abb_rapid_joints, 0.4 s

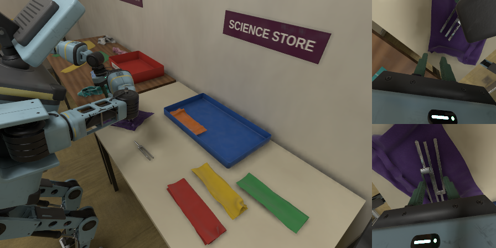R joints 110 -8 -90 69 80 -87 -17, 493 114 42, 1 1 -100, 100 6 1, 45. L joints 132 58 -112 112 95 -65 -14, 488 260 82, 7 -20 -98, -91 -41 1, 31. Torso joints 373. Base. Camera 105 -842 714, 53 58 -62, 75 -66 2
T_ROB_R: MoveAbsJ [109.9,-7.6,-90.5,68.8,80.5,-86.9,-16.7], vmax, fine, tool0;
T_ROB_R: g_MoveTo 45.3;
T_ROB_L: MoveAbsJ [131.6,58.3,-111.9,112.4,95.2,-65.4,-14.4], vmax, fine, tool0;
T_ROB_L: g_MoveTo 31.2;
Set_torso [373.0];
Set_base [0.0,0.0,0.0];

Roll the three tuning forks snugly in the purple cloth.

T_ROB_R: MoveAbsJ [110.5,-8.0,-90.0,67.6,80.8,-87.4,-17.5], vmax, fine, tool0;
T_ROB_R: g_MoveTo 39.6;
